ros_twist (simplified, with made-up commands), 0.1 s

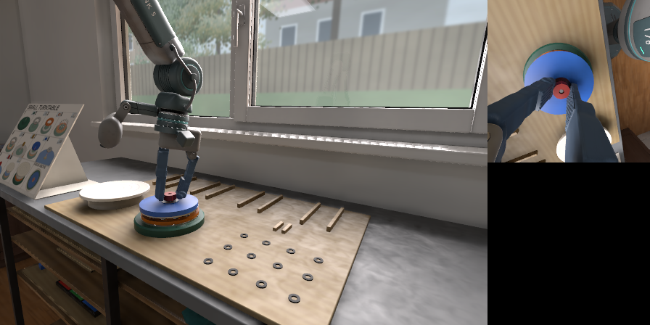R 463 -89 75, -9 11 -99, -62 77 14, 25. Camera 14 -411 251, 94 30 -19, 31 -95 3

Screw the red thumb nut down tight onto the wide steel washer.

twist: {linear: {x: 0.025, y: 0.006, z: -0.001}, angular: {x: 0.02, y: -0.04, z: -2.16}}
gripper: {position: 0.014}
